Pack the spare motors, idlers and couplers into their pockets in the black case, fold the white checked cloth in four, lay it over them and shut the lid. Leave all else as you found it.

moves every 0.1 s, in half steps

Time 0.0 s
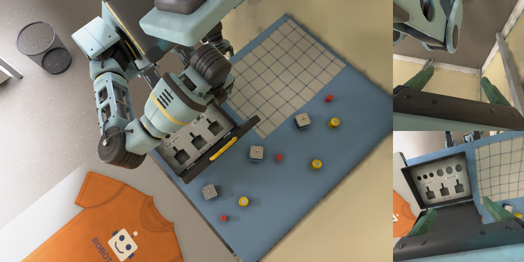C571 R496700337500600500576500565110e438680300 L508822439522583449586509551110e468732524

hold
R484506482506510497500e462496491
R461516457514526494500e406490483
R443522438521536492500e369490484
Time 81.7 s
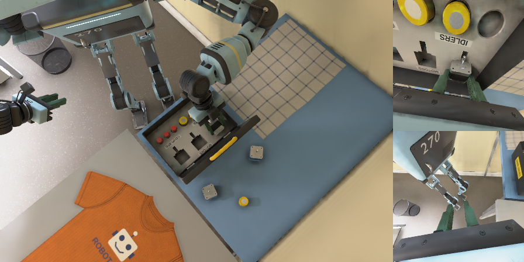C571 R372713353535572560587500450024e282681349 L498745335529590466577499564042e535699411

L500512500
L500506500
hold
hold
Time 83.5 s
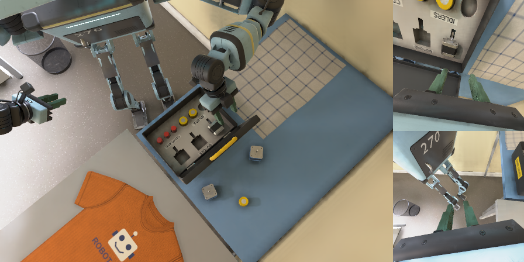C571 R372713353535572560587500450024e282681349 L510728341526593472572501570051e539691418

L585476539512482514500
L586478537512482511500
L584488527509484508500
L585500515507484507500
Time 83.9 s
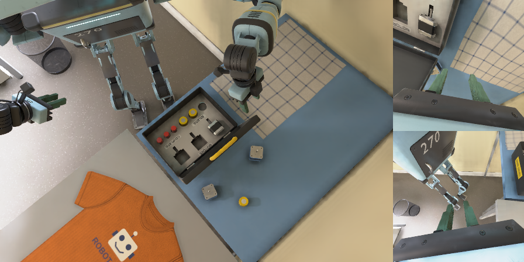C571 R372713353535572560587500450024e282681350 L526724348521596482563501578051e542687429

L586514499504484504500
L586524485501486499500
L580530479500488497500e498502490
L567530478498490496500e497504486
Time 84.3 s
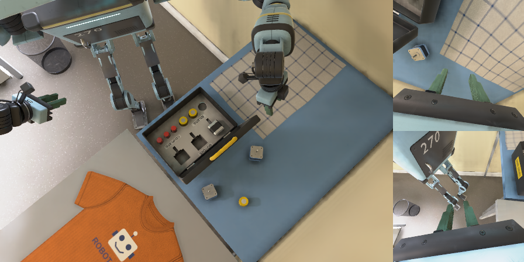C571 R372713353535572560587500450024e282681349 L545728347520597487554500584051e543687429

L542520485498492496500e497506489
L514512494e500498497
L503504497e500500500
hold
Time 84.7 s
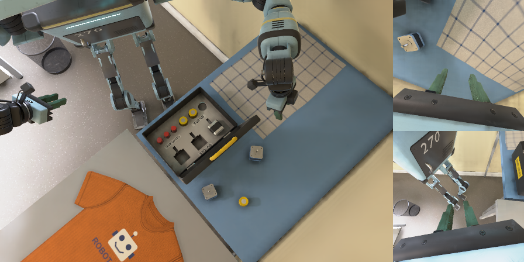C571 R372713353535572560587500450024e282681349 L553732344523597487550500587051e542688428

hold
hold
hold
B501503499
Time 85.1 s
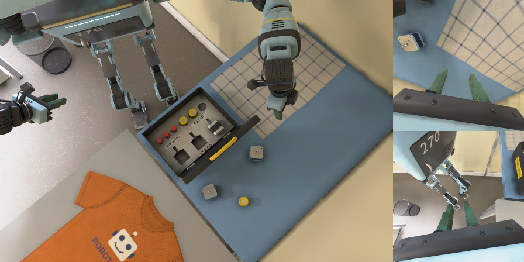C571 R372713353535572560587500450024e282681350 L553732344523597487550500587051e542688428

B503508496
B505513493
B507518491
B509523489
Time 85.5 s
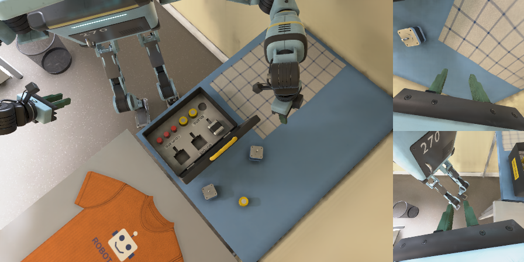C571 R377713353536572559585500448024e286681351 L557732340523597487552500585051e547688425

B510527487
B511529485
B512532484
B513534483
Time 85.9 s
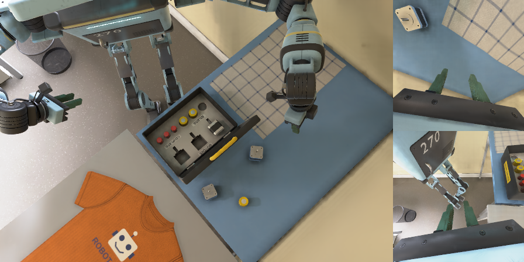C571 R385713352539572558583500445024e296681355 L565732332522597486555500583051e560688416

B514535482
B514535482
B514535483
B513533483
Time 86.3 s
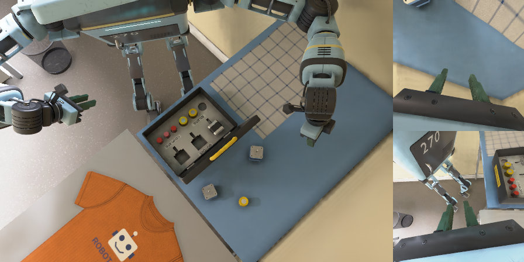C571 R397713351542572556580500440024e308681358 L576732321521597485560500580051e575688405

B512531484
B511528486
B509525488
B508521489
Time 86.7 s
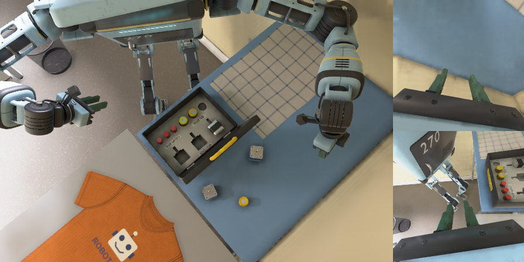C571 R408713349544572554577500436024e317681360 L585732311520597484564500577051e587688396

B506516492
B504511495
B502505497
hold
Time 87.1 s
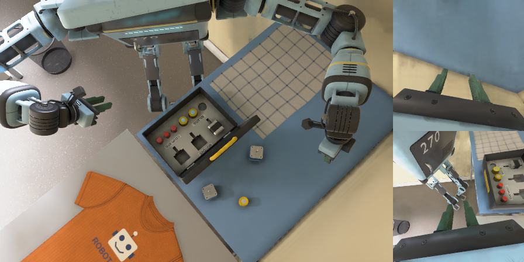C571 R411713349545572553576500435024e321681361 L587732307520597483565500576051e591688392

hold
hold
hold
hold
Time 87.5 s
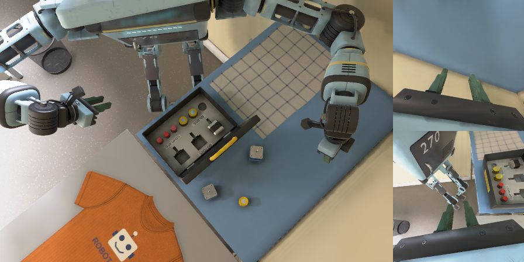C571 R410713349545572553576500435024e321681361 L586732307520597483565500576051e591688392

L459508491502488518500
L419514481504476537500
L402518476507472542500
L402520476507472545500
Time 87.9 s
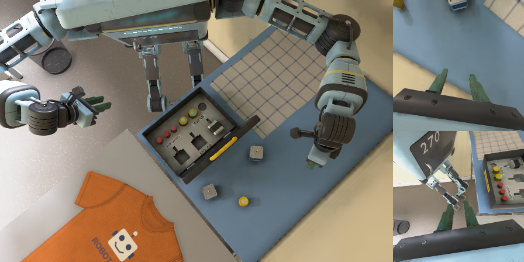C571 R410713349545572553576500435024e321681361 L569735303497599489549512586051e588690385

L400522477506472547500
L402518476506470547517
L400516475507470545500
L399516473505470544500
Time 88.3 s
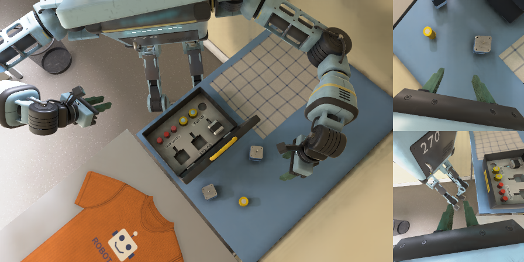C571 R410713349545572553576500435024e321680361 L550738298469594489526519595066e584697379

L397512472504470545500
L397508472506472547500
L397504472506472547500e481532488
L394500469505470544500
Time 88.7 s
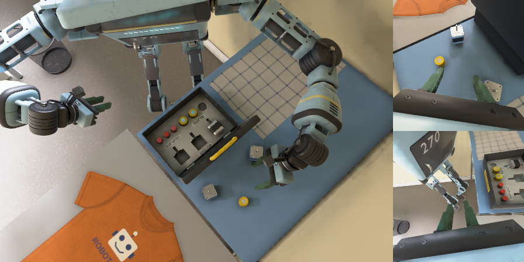C571 R410713349545572553576500435024e321681361 L524740291439577482493518598068e579704376

L394498469505470544500
L393494468506470547500
L396494468507470545500
L400494469505472541500
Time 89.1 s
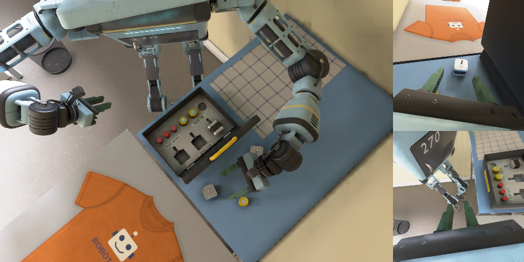C571 R410713349545572553576500435024e321681361 L501739284422554469467505594068e573713373

L430498478502480530500
L464500488500488517500
L487502496
hold
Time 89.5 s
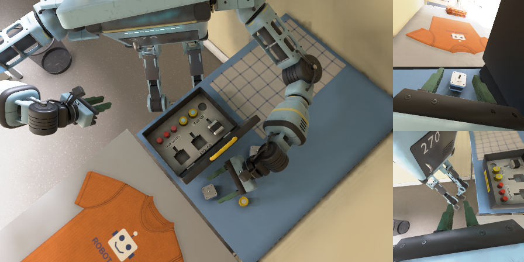C571 R410713349545572553576500435024e321681361 L494739282419546463459500591068e569719372

hold
L500500500
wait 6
L496514504500502500500
L493530507500504500500
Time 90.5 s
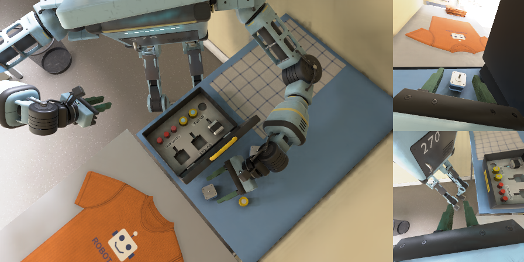C571 R410713349545572553576500435024e321681361 L493740282419546464460500591068e568719372

L495540506
L499542501
L500542500
L500538500
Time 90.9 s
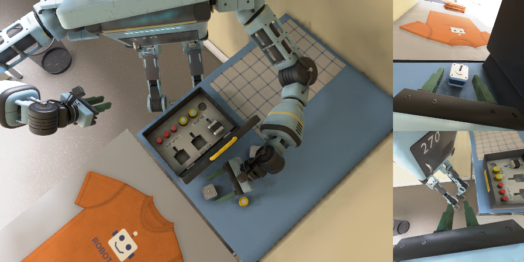C571 R410713349545572553576500435024e321681361 L493748283418546465461500592068e566723373

L500528500
L500518500
L500508500
hold
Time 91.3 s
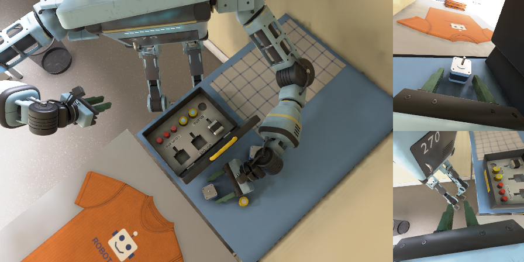C571 R410713349545572553576500435024e321681361 L492753283418545465461500592068e565725374

L500500500500500500460
L500500500500500500460
L500500500500500500460
L500500500500500500460
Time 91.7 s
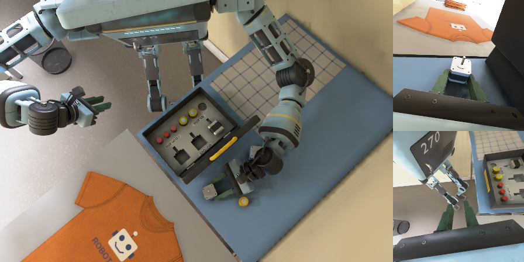C571 R410713349545572553576500435024e321681361 L492753283418545465461500592043e565725374

L500500500500500500490
L500500500500500500490
L500498500500500500490
L500488500
L500474500
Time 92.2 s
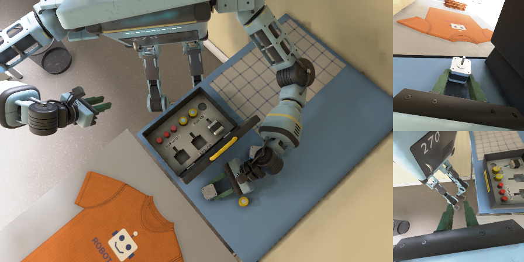C571 R410713349545572553576500435024e321681361 L492752283418546465461500592042e565725374

L501454499
L500444500
L500460500
hold
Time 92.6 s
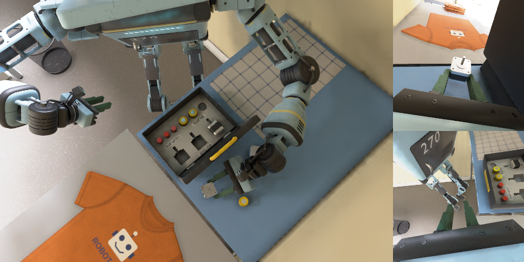C571 R410713349545572553576500435024e321681361 L493743283418546465461500592042e568721373

hold
L511456497496506496500
L523412497494512489500
L528394496492514485500
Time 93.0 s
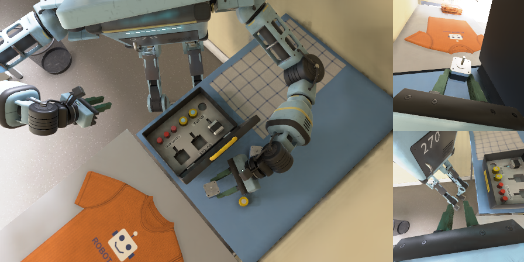C571 R410713349545572553576500435024e321681361 L496731282419550468466505594042e569716371

L527398501492516485500
L528398499492516485500
L528398496491514483500
L528396496491514483500
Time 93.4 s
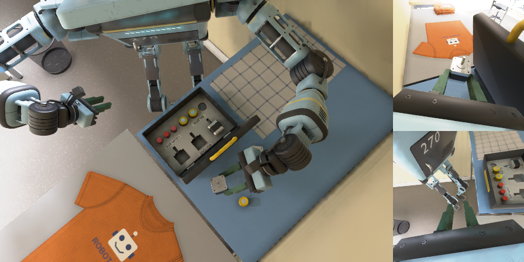C571 R410713349545572553576500435024e321681361 L502709282423559474479515597042e571703365

L528396499492516485500
L528398499492516485500
L527400498492514485500e487424474
L528398496492514485500
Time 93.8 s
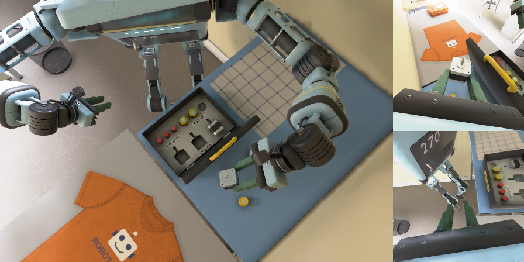C571 R410713349545572553576500435024e321681361 L508690281428566479491521597042e568687359

L528398496491514483500
L525402499491516483500
L521406501492516482500
L510422507492516479500
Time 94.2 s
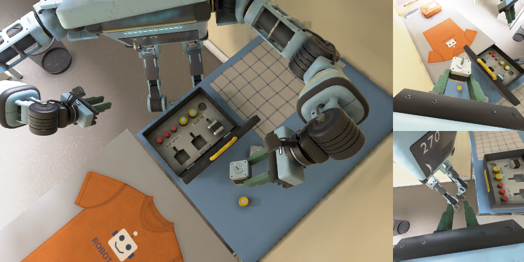C571 R410713349545572553576500435024e321681361 L514666281436575484508528596042e561670354

L495444514489516473500
L474472522489518468500
L456492532489518462500e484466499
L439512541487520458500e493468504
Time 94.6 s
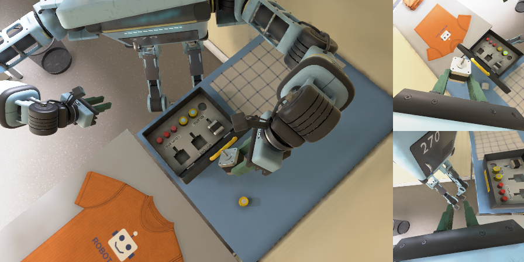C571 R410713349545572553576500435024e321680361 L507661287456589484529530591042e556659352

L429526546486522454500e489466503
L425532547486522454500e479464499
L423530546487520455500e467454500
L423528546489520454500e456446500
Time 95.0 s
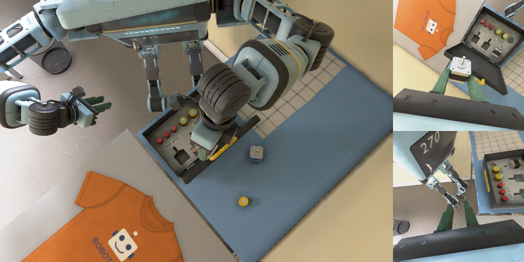C571 R410713349545572553576500435024e321681361 L490669297488597480554524581042e552651353

L425528547487522452500e442444497
L426530546486522454500e433456492
L429534543489520456500e423468488
L439540536490516463500e429464496
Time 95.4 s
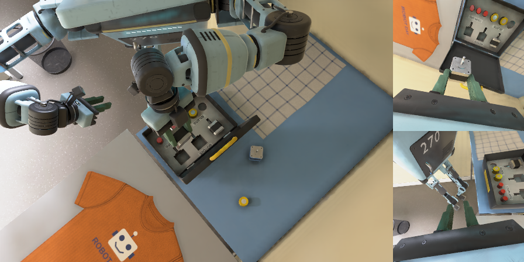C571 R410713349545572553576500435024e321680361 L474676307518594471572508569042e537641351

L451554528492514471500e439476497
L465568519494510480500
L478582512495506487500
L490594505
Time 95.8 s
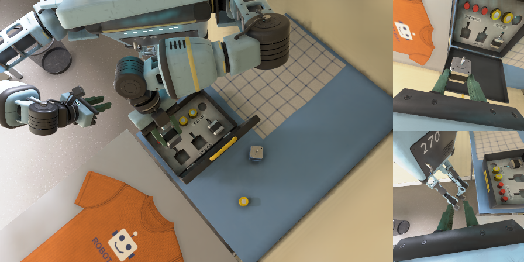C571 R410713349545572553576500435024e321681361 L468693311529589465577501564042e527641349

L499602501
L500604500500500500500
L500604500
L499604501e490548482
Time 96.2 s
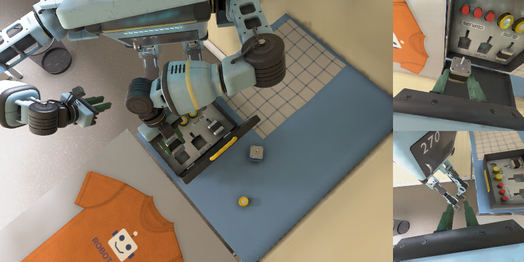C571 R410713349545572553576500435024e321681361 L468714311529589465577501564042e527652344

L500602500e490544485
L500592500e487550485
L500578500e490546488
L500552500e496530493
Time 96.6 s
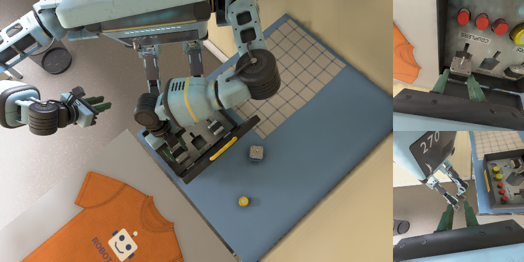C571 R410713349545572553576500435024e321680361 L468736311529589465577500564042e525662340

L500524500500500500500e494512497
L500508503
hold
L500498500
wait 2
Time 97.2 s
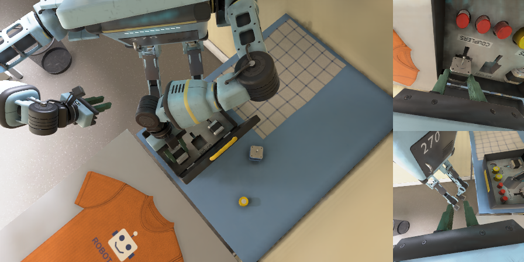C571 R410713349545572553576500435024e321681361 L468738311529589465577500564042e524664340

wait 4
L504502501
L507504501503500500500
L506506503
L501508501
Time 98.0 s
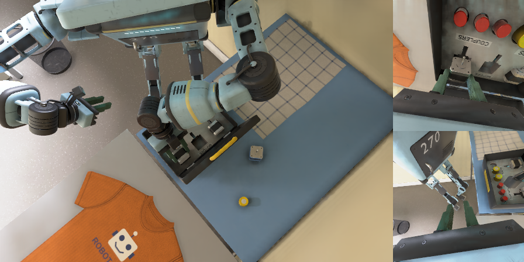C571 R410713349545572553576500435024e321681361 L469739311529590466577500564042e525665340

L500510500
L500512500
L499516501
L499518501
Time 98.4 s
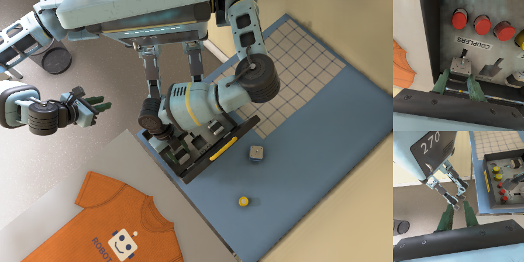C571 R410713349545572553576500435024e321681361 L469742311529590466577500564042e525667340

L500518500
L500518500
L500512500
L500506500
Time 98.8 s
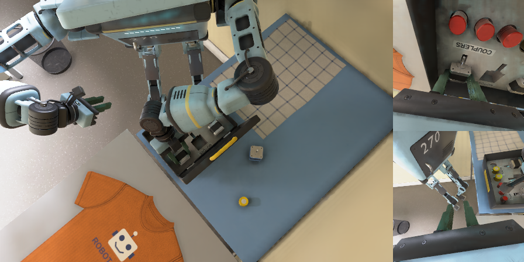C571 R410713349545572553576500435024e321681361 L469746311529590466577500564042e524669339

hold
hold
hold
L500500500500500500515
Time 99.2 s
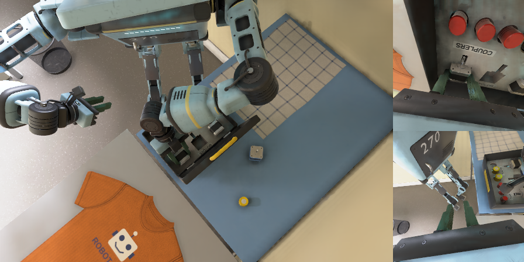C571 R410713349545572553576500435024e321681361 L469747311529590466577500564043e524669339

L500500500500500500508
hold
hold
hold
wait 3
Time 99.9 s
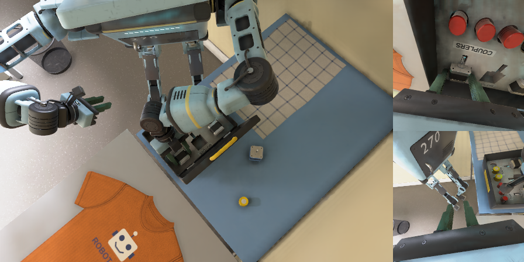C571 R410713349545572553576500435024e321681361 L469747311529590466577500564050e524669339

L501474501
L506448505501498501500
L529444519507494507500
L555452535513492512500
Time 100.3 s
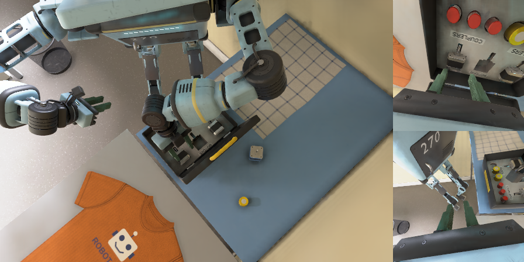C571 R410713349545572553576500435024e321681361 L473737314526592470575500566050e529664341

L573458545516490518500
L579462550518488519500
L581464551520486519500
L581464551520486519518e605490561
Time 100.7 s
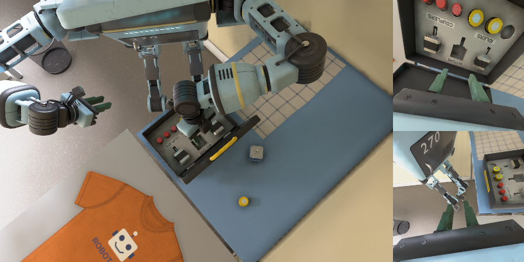C571 R410713349545572553576500435024e321681361 L490728325515598485568501573052e553662350

L581466551520488519500
L581466551520488519500
L581464551520486519500
L581462551519488518500
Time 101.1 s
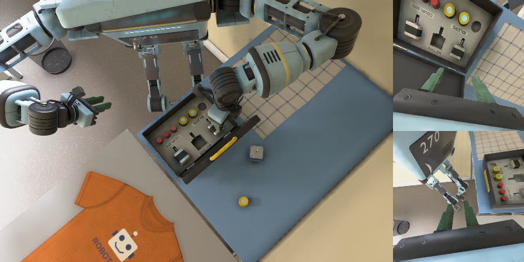C571 R410713349545572553576500435024e321680362 L508720336500600500561500580068e575662367

L581462551519488518500
L582464550520486519500
L578468546522486521500e552516593
L570474536520488522500
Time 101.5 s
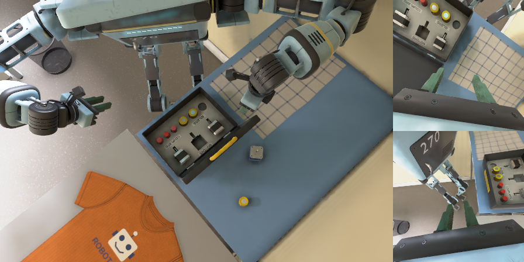C571 R410713349545572553576500435024e321681361 L525712347484598513553497585068e590666389

L557488515518486525500
L544506495516484529500
L527526471517482535500
L516542449514480538500
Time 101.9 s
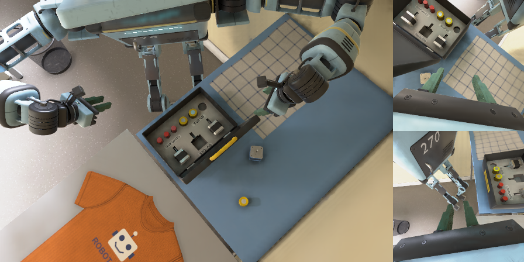C571 R410713349545572553576500435024e321681361 L533714345462590521544498590068e594672399

L508556433511480541500
L501560426510480542500
L499562422511478544500
L499560419511478544500e480532451
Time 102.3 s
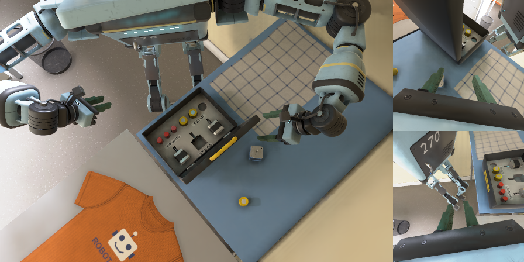C571 R410713349545572553576500435024e321681361 L534728327429568519527501596068e592679392

L499560419510478542500e473538441
L498556424510478539500e469548443
L498542446506484528500e475540460
L498524473502492516500
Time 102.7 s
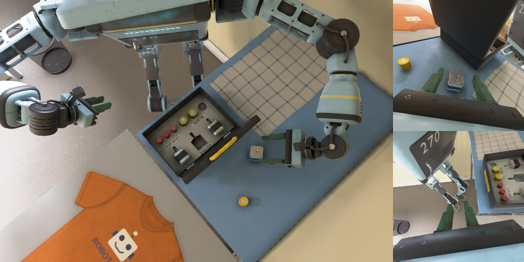C571 R410713348545572553576500435024e321681361 L534738313412547512513500599068e586688381

L498508490
hold
hold
hold
L499514504501500501500
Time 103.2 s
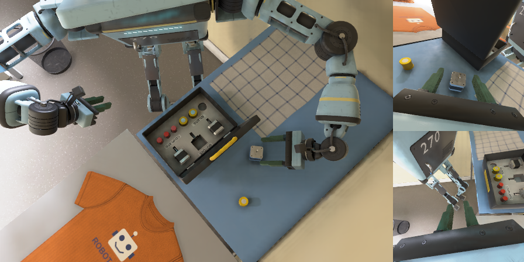C571 R410713349545572553576500435024e321681361 L534739313412546511513501599068e585689380

L497530509
L497540506500502500500
L500540500
L500542500
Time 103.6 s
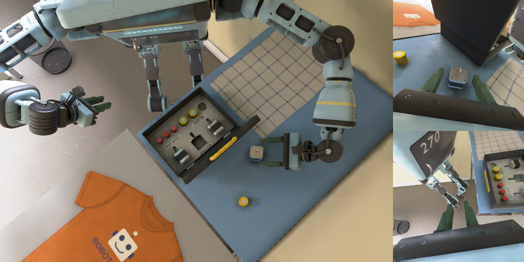C571 R410713349545572553576500435024e321681361 L533747314412545512514500599068e584692379

L500540500
L500528500
L500518500
hold
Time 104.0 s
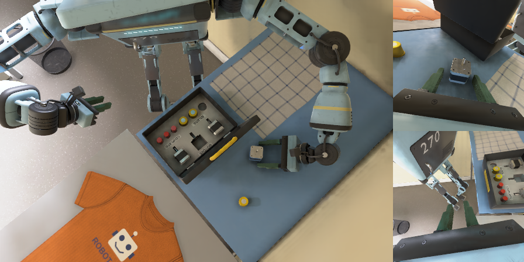C571 R410713349545572553576500435024e321681361 L533753314412545512514500599068e583696377

hold
L500500500500500500460
L500500500500500500460
L500500500500500500460
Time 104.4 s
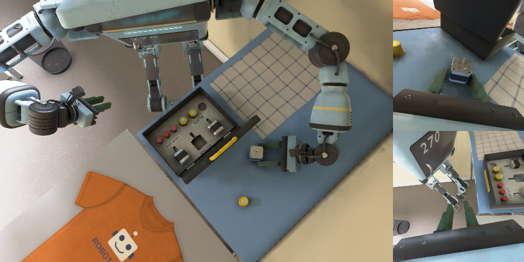C571 R410713349545572553576500435024e321681361 L533754314412545512514500599046e583696377

L500500500500500500460
L500500500500500500490
L500500500500500500490
L500498500500500500490
L500488500
L500474500
